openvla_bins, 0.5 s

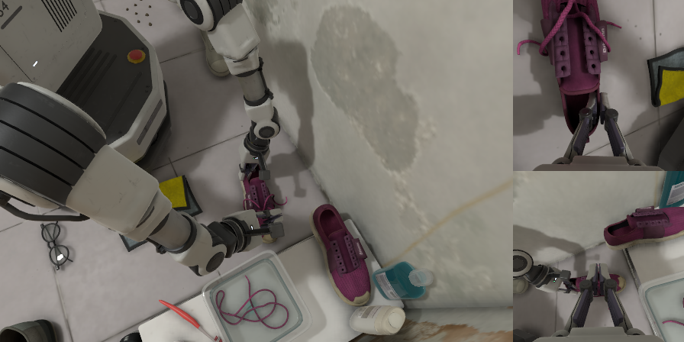R 40 101 717, 62 -15 77, 25 97 -1, 2. L -36 11 963, -26 61 75, -93 3 -35, 4. Camera 947, 5 -40 -91

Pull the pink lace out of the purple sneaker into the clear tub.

128 128 127 128 128 128 1 128 128 128 128 128 128 1
